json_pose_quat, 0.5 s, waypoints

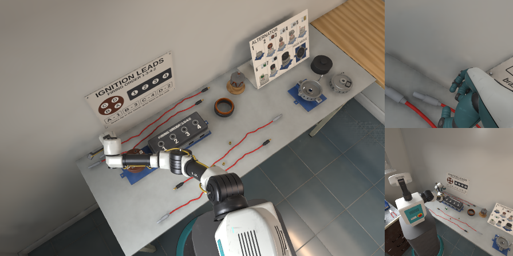R 452 -629 54, 6 2 -100, 32 -95 0, 18, tips 17 23 106, 17 69 107, 6 43 75, -10 40 66, -21 39 60. Base. Camera 158 -18 1374, -10 -42 -90, -97 25 -1
{"arm": {"position": [0.452, -0.629, 0.054], "rotation": [0.007, -0.986, -0.162, -0.032], "gripper": 0.018, "thumb": [0.017, 0.023, 0.106], "index": [0.017, 0.069, 0.107], "middle": [0.006, 0.043, 0.075], "ring": [-0.010, 0.040, 0.066], "little": [-0.021, 0.039, 0.060]}, "base": [0.000, 0.000, 0.000]}

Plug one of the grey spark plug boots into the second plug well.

{"arm": {"position": [0.468, -0.623, 0.028], "rotation": [0.014, -0.981, -0.192, -0.023], "thumb": [0.017, 0.024, 0.106], "index": [0.017, 0.070, 0.108], "ring": [-0.009, 0.040, 0.066], "little": [-0.021, 0.039, 0.059]}}
